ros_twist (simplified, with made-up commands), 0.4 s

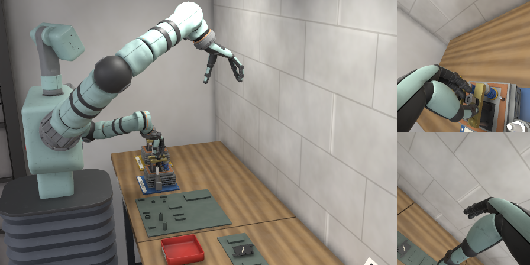R 484 -283 1465, 0 0 -100, 100 0 0, 81, tips 13 -10 103, 18 89 104, 3 90 105. L 379 345 1025, 0 0 -100, -62 -78 0, 22, tips 13 -22 104, 21 -56 106, 5 -56 106. Base. Camera 85 -1639 1756, 22 93 -30, 97 -24 -3

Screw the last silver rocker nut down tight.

right_twist: {linear: {x: 0.000, y: 0.000, z: 0.000}, angular: {x: 0.00, y: 0.00, z: 0.00}}
right_gripper: {position: 0.081}
right_thumb: {thumb_x: 0.000, thumb_y: 0.000, thumb_z: 0.000}
right_index: {index_x: 0.000, index_y: 0.000, index_z: 0.000}
right_middle: {middle_x: 0.000, middle_y: 0.000, middle_z: 0.000}
left_twist: {linear: {x: 0.000, y: -0.001, z: -0.003}, angular: {x: 0.00, y: 0.00, z: 0.00}}
left_gripper: {position: 0.006}
left_thumb: {thumb_x: -0.002, thumb_y: -0.023, thumb_z: 0.002}
left_index: {index_x: -0.003, index_y: 0.026, index_z: 0.000}
left_middle: {middle_x: 0.000, middle_y: 0.021, middle_z: 0.000}
cmd_vel: {linear: {x: 0.000, y: 0.000}, angular: {z: 0.000}}
